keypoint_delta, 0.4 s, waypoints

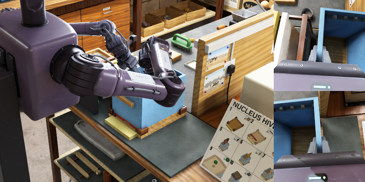R 134 943 1527, 39 86 34, 66 0 -75, 14. L 11 943 1667, 42 83 37, 66 0 -75, 14. Base. Camera 1148, 1 53 85, 100 -2 0

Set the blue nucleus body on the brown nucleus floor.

R500501499487500517515500486 L499501500514500483487500515 B500500500
